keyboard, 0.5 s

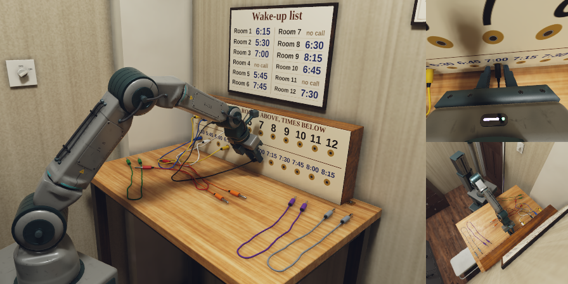R 158 429 1156, 48 76 43, 67 -1 -74, 29. Camera 497, 0 31 95, 100 -2 0

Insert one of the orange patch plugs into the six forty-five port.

> a13 r9 s14 e6
